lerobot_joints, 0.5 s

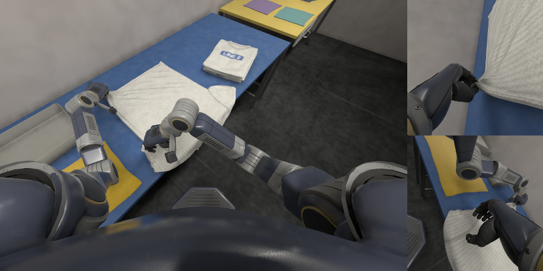R joints -16 36 -44 101 39 -89 -13, 297 165 109, 0 -1 -100, 4 100 -1, 50, tips 15 14 124, 21 79 125, 4 79 125, -13 79 122, -27 82 109. L joints 49 39 -23 60 37 -35 -62, 636 544 47, 39 47 -79, -92 26 -30, 0, tips 15 -50 120, 20 -60 126, 3 -54 124, -13 -51 122, -27 -53 109. Torso joints 560. Base. Head 0 62. Camera 98 2 602, 47 0 -88, 0 -100 0
{"right_j1.pos": -16.2, "right_j2.pos": 36.3, "right_j3.pos": -43.8, "right_j4.pos": 101.4, "right_j5.pos": 39.0, "right_j6.pos": -89.4, "right_j7.pos": -12.8, "right_grip.pos": 52, "right_thumb_x.pos": 14.5, "right_thumb_y.pos": 14.1, "right_thumb_z.pos": 124.4, "right_index_x.pos": 21.0, "right_index_y.pos": 79.0, "right_index_z.pos": 125.1, "right_middle_x.pos": 3.7, "right_middle_y.pos": 79.1, "right_middle_z.pos": 125.3, "right_ring_x.pos": -12.7, "right_ring_y.pos": 79.4, "right_ring_z.pos": 121.8, "right_little_x.pos": -27.0, "right_little_y.pos": 81.8, "right_little_z.pos": 109.4, "left_j1.pos": 49.1, "left_j2.pos": 38.9, "left_j3.pos": -23.2, "left_j4.pos": 59.6, "left_j5.pos": 37.4, "left_j6.pos": -35.5, "left_j7.pos": -62.5, "left_grip.pos": 0, "left_thumb_x.pos": 15.1, "left_thumb_y.pos": -49.8, "left_thumb_z.pos": 119.7, "left_index_x.pos": 20.3, "left_index_y.pos": -60.4, "left_index_z.pos": 126.2, "left_middle_x.pos": 2.6, "left_middle_y.pos": -54.5, "left_middle_z.pos": 124.5, "left_ring_x.pos": -12.8, "left_ring_y.pos": -50.6, "left_ring_z.pos": 122.0, "left_little_x.pos": -27.2, "left_little_y.pos": -52.8, "left_little_z.pos": 109.4, "t1.pos": 560.0, "forward.pos": 0.0, "left.pos": 0.0, "turn_left.pos": 0.0, "pan.pos": 0.1, "tilt.pos": 62.0}

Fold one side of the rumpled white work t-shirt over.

{"right_j1.pos": -22.3, "right_j2.pos": 36.4, "right_j3.pos": -46.1, "right_j4.pos": 92.7, "right_j5.pos": 39.7, "right_j6.pos": -81.4, "right_j7.pos": -17.0, "right_grip.pos": 52, "right_thumb_x.pos": 14.6, "right_thumb_y.pos": 14.6, "right_thumb_z.pos": 124.3, "right_index_x.pos": 21.0, "right_index_y.pos": 79.2, "right_index_z.pos": 125.1, "right_middle_x.pos": 3.7, "right_middle_y.pos": 79.2, "right_middle_z.pos": 125.3, "right_ring_x.pos": -12.6, "right_ring_y.pos": 79.5, "right_ring_z.pos": 121.8, "right_little_x.pos": -27.1, "right_little_y.pos": 82.0, "right_little_z.pos": 109.4, "left_j1.pos": 49.1, "left_j2.pos": 38.9, "left_j3.pos": -23.2, "left_j4.pos": 59.6, "left_j5.pos": 37.3, "left_j6.pos": -35.5, "left_j7.pos": -62.4, "left_grip.pos": 0, "left_thumb_x.pos": 20.9, "left_thumb_y.pos": -78.6, "left_thumb_z.pos": 100.6, "left_index_x.pos": 19.8, "left_index_y.pos": -32.4, "left_index_z.pos": 113.2, "left_middle_x.pos": 4.5, "left_middle_y.pos": -43.4, "left_middle_z.pos": 118.6, "left_ring_x.pos": -12.8, "left_ring_y.pos": -50.4, "left_ring_z.pos": 121.9, "left_little_x.pos": -27.1, "left_little_y.pos": -52.7, "left_little_z.pos": 109.5, "t1.pos": 560.0, "forward.pos": 0.0, "left.pos": 0.1, "turn_left.pos": 0.0, "pan.pos": 0.1, "tilt.pos": 61.9}
